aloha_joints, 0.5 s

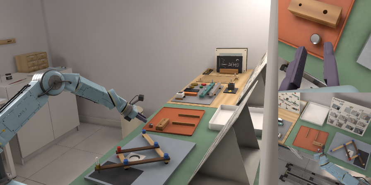R joints -82 55 -10 69 130 -35 101, 334 710 56, 64 43 -63, 55 -84 -1, 29. Torso joints 416. Base. Camera 888 -374 559, -45 85 -28, 89 45 -7
[-1.423, 0.968, -0.170, 1.205, 2.267, -0.607, 1.759, 0.41, 0.416, 0.000, 0.000, 0.000]

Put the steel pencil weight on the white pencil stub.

[-1.418, 0.983, -0.159, 1.175, 2.286, -0.631, 1.752, 0.41, 0.416, 0.000, 0.000, 0.000]
